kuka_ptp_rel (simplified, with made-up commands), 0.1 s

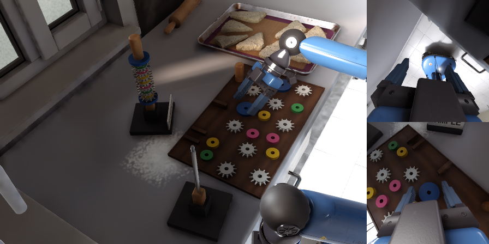R joints 19 2 97 33 -73 -54, 555 -257 39, 57 36 -74, 53 -85 0, 70. L joints 6 11 104 0 -115 -6, 488 257 82, 0 0 -100, 0 -100 0, 94. Torso joints 789. Base. Camera 550 561 818, 17 -67 -72, -98 -14 -10

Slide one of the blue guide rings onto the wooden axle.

R: PTP_REL {A1 -0.01, A2 -0.03, A3 -0.38, A4 0.08, A5 0.35, A6 -0.23}
